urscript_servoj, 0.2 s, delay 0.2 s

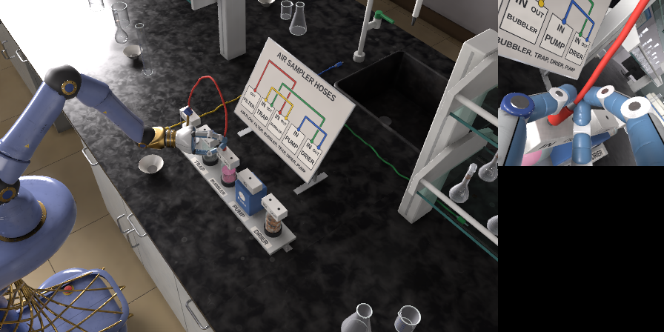R joints -12 48 -16 108 45 -62 67, 695 -168 1015, 77 -63 -4, -60 -76 25, 6, tips 0 -13 147, 8 7 147, -7 5 146. Torso joints 541. Base. Camera 111 -1092 2152, 39 52 -76, 80 -60 0
servoj([-0.2009, 0.8410, -0.2763, 1.8877, 0.7838, -1.0735, 1.1720])
rq_move(245)
set_thumb([0.000, -0.013, 0.147])
set_index([0.008, 0.007, 0.147])
set_middle([-0.007, 0.005, 0.146])
set_torso([0.541])
set_base([0.000, 0.000, 0.0000])

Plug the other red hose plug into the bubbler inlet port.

servoj([-0.2009, 0.8609, -0.2720, 1.8854, 0.7853, -1.0859, 1.1822])
rq_move(255)
set_thumb([0.000, -0.014, 0.146])
set_index([0.007, 0.004, 0.147])
set_middle([-0.007, 0.003, 0.147])
set_base([0.000, 0.000, 0.0001])
